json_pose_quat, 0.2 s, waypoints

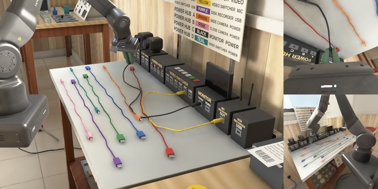R 477 395 75, 17 42 -89, -93 37 0, 11. Camera 549 -1052 534, -1 92 -40, 100 1 0
{"arm": {"position": [0.477, 0.395, 0.075], "rotation": [0.194, -0.547, 0.803, 0.132], "gripper": 0.011}}

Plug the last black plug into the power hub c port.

{"arm": {"position": [0.490, 0.377, 0.076], "rotation": [0.203, -0.482, 0.844, 0.116], "gripper": 0.000}}
